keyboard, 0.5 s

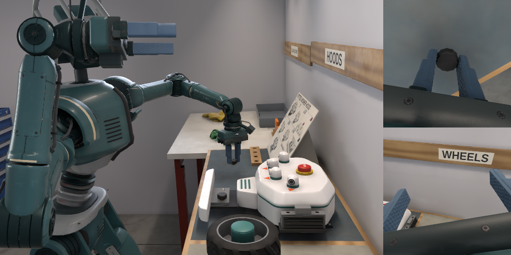R -41 6 643, 99 7 9, 10 -25 -96, 110. L 130 474 1343, -2 100 0, -86 -1 -52, 28. Base. Camera 550, -2 24 97, 100 7 0

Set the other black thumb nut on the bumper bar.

L> a26 r14 s72 q21 x28
